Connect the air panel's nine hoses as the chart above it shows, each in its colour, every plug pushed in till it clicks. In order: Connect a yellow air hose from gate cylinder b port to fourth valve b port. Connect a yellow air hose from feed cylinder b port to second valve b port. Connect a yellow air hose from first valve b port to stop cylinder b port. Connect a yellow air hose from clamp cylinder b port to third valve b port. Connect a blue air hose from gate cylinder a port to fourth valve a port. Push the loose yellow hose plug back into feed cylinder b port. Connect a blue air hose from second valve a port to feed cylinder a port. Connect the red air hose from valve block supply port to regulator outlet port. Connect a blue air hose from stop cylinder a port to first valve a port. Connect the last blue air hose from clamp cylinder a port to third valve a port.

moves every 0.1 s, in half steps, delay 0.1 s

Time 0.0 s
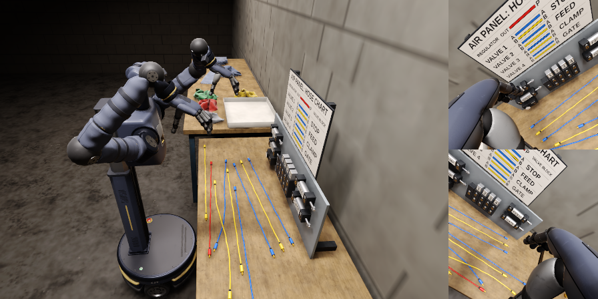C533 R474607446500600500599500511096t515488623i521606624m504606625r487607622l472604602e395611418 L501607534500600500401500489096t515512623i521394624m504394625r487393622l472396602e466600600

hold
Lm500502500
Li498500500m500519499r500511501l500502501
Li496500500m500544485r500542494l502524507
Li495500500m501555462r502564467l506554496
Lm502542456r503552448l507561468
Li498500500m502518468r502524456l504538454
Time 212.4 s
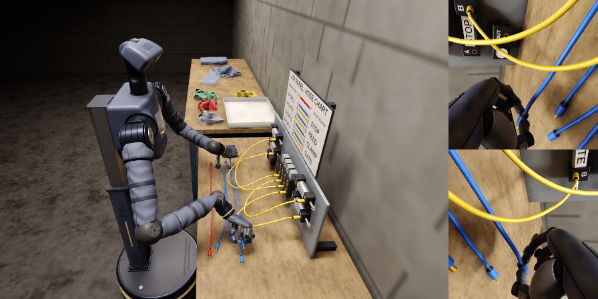C533 R518729423506573432600500508002t519534606i521558608m506545563r490543556l478542551e434678396 L507728583495574568400501493002t518465606i521441608m507455562r490457556l478458551e429691610

R459426502t502520488i501481486 L454426491t502481489i501518487
R493412516t502522486i504480486 L494412480t504479487i503521485
R521408529e543502508 L522408467i504521484e551514457
R536414539495494503500 L540414454506506501500e550526429
R540424541492482505500 L544424446512516500500e540528416
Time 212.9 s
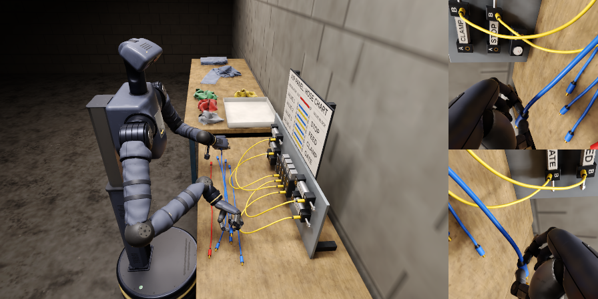C533 R512711426506573432600499508002t520534607i519558608m506545563r490543556l478542551e436674393 L500710579496573568400500493002t517465606i519441608m507455562r490457556l478458551e432692608

R538438542487476506500t500518489i503484489m500500499 L542438443518524498500t503480487i504520485e531522422
R536450539483474506500t500514492i502488492m500501498r500501499l500501499 L539448445522528498500t503479486i504521484e524516436
R533460538480472506500t500512493i502489493m500500499l500500499 L536460449524530497500e514514444
R535466537479472504500t500510494i501490494 L538466451523530495500e505512452
R534472535480472503500t500512494i500489493l500499501 L536472449522530493500e510506468
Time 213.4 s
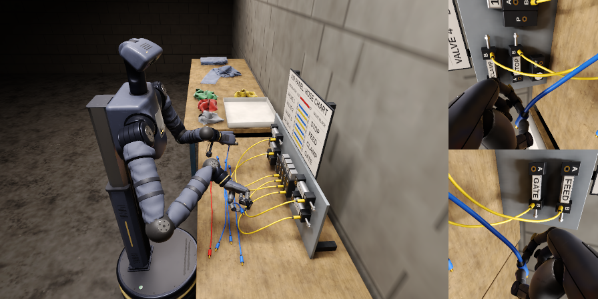C533 R523694437519563425595508530003t520534607i520558608m506546561r490544555l478542550e453675400 L513692563514560579402501518002t517465606i519441608m507455562r490457556l478458551e441698585

R534476535479470501500t500511494i501490494m500500501 L536474449519532493500
R535480537481470500500t500513493i502488493r500500501 L538478448516534492500
R535482537483470499500t500512494i502490494 L539480450514534492500
R537488536483468499500t500513493i502488493 L541486448510536494500
R539492537485466498500t501516491i503486491l501500500 L543488447507536496500
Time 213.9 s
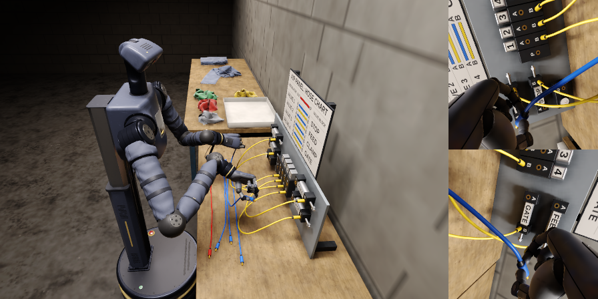C533 R534687447540549422583516553003t519534607i519558608m506545562r490544556l478542551e460673403 L525685549542545579411502546002t517465606i519441608m507455562r490457556l478458551e447696584

R539494537489464497500t501518489i504484489 L543490447502538496500
R538498535492464495500t501520487i504482487 L543494447499538498500
R539502532495462496500t502522485i505480486 L545498451498538501500
R541508531499462498500 L546502453498538501500
R542512530500462500500 L545506455498540501500
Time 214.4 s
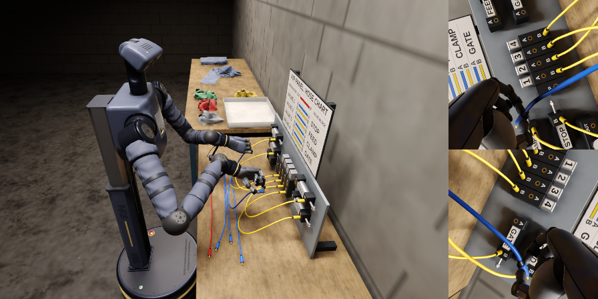C533 R546686457565540436562520576003t520534607i518558608m506545562r490544556l478542551e463669401 L538683534567542561432501573002t517465606i519441608m507455562r490457556l478458551e454692587

R541516528500462500500t501523485 L545510458498540501500
R542518526503462501500 L545514462498538504500
R541524524505462504500 L544516465495536508500
R539526521510464508500 L540518470493534511500
R536526515513466513500 L537520477493532516500
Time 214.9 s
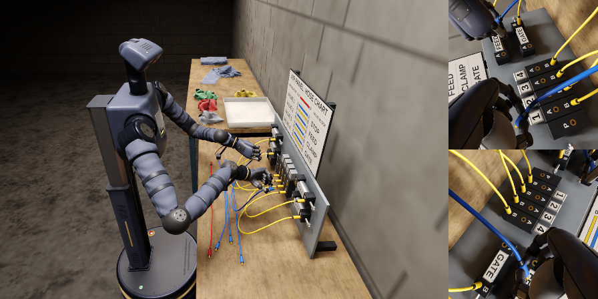C533 R557692466582543462533520592002t520534607i518558608m506545562r490544556l478542551e465664398 L550687522582545535461501592002t517465606i519441608m507455562r490457556l478458551e462685592

R532528513515468517500 L536522482494528518500
R531530511517470520500 L533522484494526518500
R526528507515476521500 L528522487495522515500
R522522505512482519500e539442502 L522518493497516511500t504479487
R519522504511484517500t500520486i504482487 L518516496499514510500t504482489i504519485m500499500
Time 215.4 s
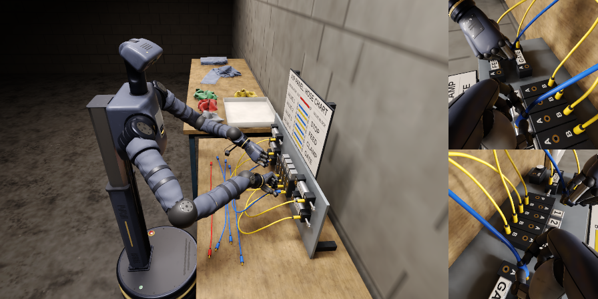C533 R565700470580559490505510599002t520534607i518558608m506545562r490544556l478542551e473651397 L559693517580558514483500598002t517465606i519441608m507455562r490457556l478458551e470676596

R522526501511486517500t500522484i504480485 L521518496499514510500t504486492i503516489m500499498r500499498l500499499
R524534501512488519500t500521486i504482487e525504525 L524526497497512511500t503490495i502512492
R525536503511490517500t499518488i503483489e513540532 L524530497497508511500t501491496i502510494m500500499r500499499
R519538507508492514500t499514491i502487492m500500499r499500499l500501499 L521528499500506507500m500500501
R515532505504496507500t499510493i502490494 L516522499500502504500
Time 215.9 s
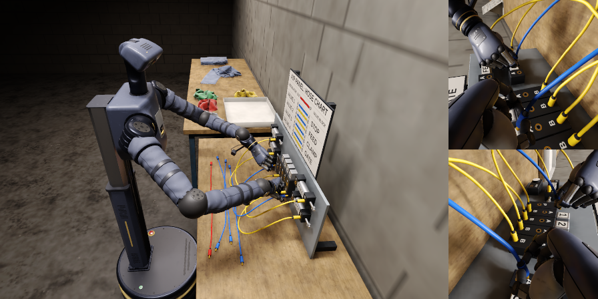C533 R572709471571571504493501600002t519534607i519558608m506545562r490544556l478542551e479653404 L565700516576565506492500600003t520466607i518442607m507455561r490457554l478457550e475670596

R507518503t500510494i501490494 L507514500
Rm500500501
Rl501499501
hold
hold
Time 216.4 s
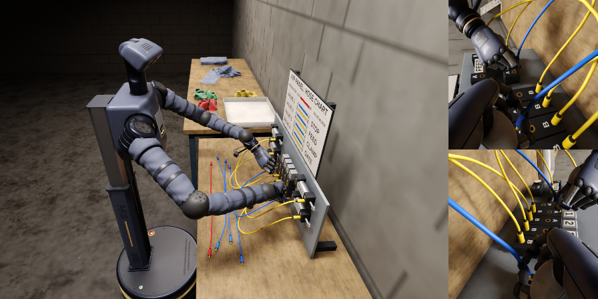C533 R573712472569572506492500600003t517534606i518559608m506545562r489543555l478542550e479655405 L566702516575566505493500600003t519466607i518442607m507454562r490457555l478457550e476670595

hold
R499498498
hold
Lt499491495m500500501r500500501l501501501
R500498500
hold
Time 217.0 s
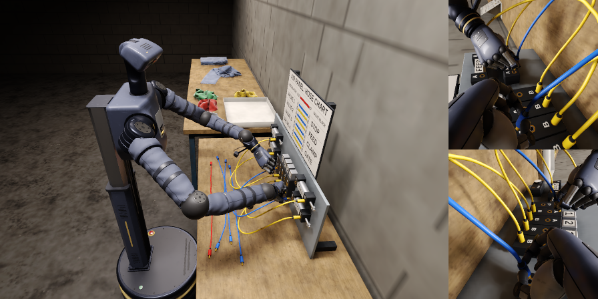C533 R573712472569572506492500600003t517534606i518559608m506545563r489543555l478542551e479655405 L566702516575566506493500600003t519466606i518442607m507454562r490457555l478458550e476670595

hold
R502500499500502500500
R506500499
R509500499
R509500499
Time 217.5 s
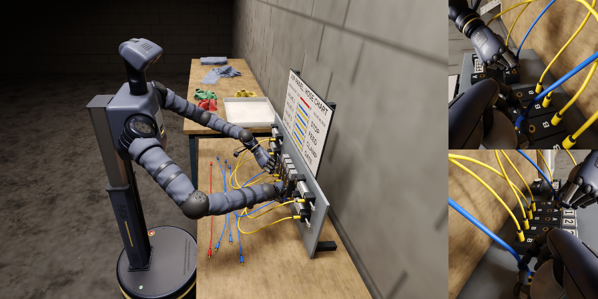C533 R574712471569572505493500600003t517534606i518559608m506545563r489543555l478542551e479655406 L566702516575566506493500600003t519466606i518442607m506454563r490457556l478458551e476670595

R507500500
R507500500
R507498500
R508498502
R508498502499502506500
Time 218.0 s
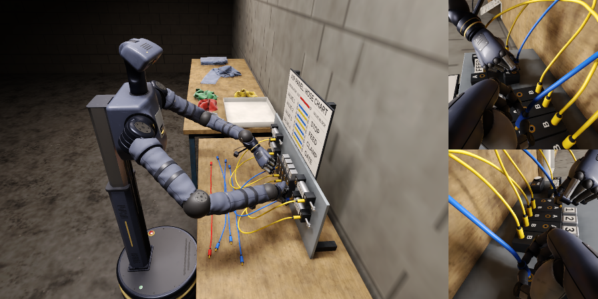C533 R576712471569572505493500600003t517534606i518559608m506545563r489543555l478542551e481656407 L566702516575566506493500600003t519466606i518442607m506454563r490457556l478458551e476670595

R506496501500502514500
R504492500499500517500t502511495i502489493
R507492500500500519500t502513493i503487491
R506494501500500514500t503516492i504485490
Rt502518490i504483489
